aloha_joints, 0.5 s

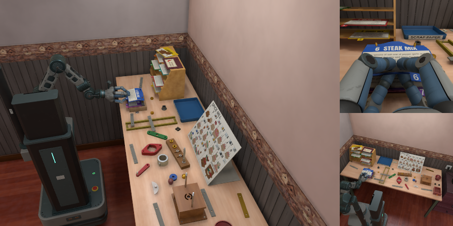R joints -21 111 27 127 8 -55 142, 181 -504 81, -9 -98 -16, -70 18 -69, 11, tips 0 -14 157, 14 0 157, 0 16 157, -15 0 157. Torso joints 440. Base. Camera -1474 -342 1184, 76 -22 -61, -27 -96 1
[-0.367, 1.942, 0.479, 2.220, 0.145, -0.958, 2.475, 0.07, 0.000, -0.014, 0.157, 0.014, 0.000, 0.157, 0.000, 0.016, 0.157, -0.015, 0.000, 0.157, 0.440, 0.000, 0.000, 0.000]

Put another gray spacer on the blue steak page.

[-0.412, 2.065, 0.503, 2.175, -0.056, -0.910, 2.299, 0.19, 0.000, -0.024, 0.157, 0.024, 0.000, 0.157, 0.000, 0.024, 0.157, -0.024, 0.000, 0.157, 0.440, 0.000, 0.000, 0.000]
